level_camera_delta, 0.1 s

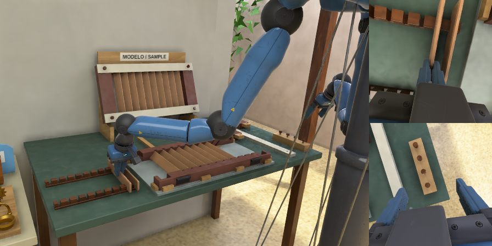R 675 377 1466, -22 85 47, 90 0 43, 94. L -222 527 1038, -18 94 29, 84 0 54, 6. Base. Camera 558, 2 30 96, 100 -5 0

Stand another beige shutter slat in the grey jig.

R500500500 L500481500500500500494 B500500500
